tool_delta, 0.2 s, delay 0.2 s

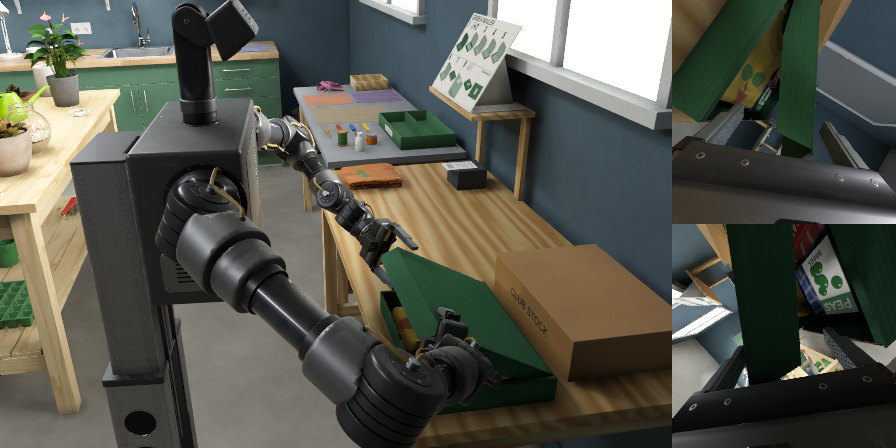R 177 708 1022, -3 39 92, -27 88 -38, 106. L 140 705 1325, 53 28 -80, 37 -93 -8, 106. Base. Camera 1658, -1 41 91, 100 2 0

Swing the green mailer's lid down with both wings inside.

R500499498500500500500 L501501498 B500500500
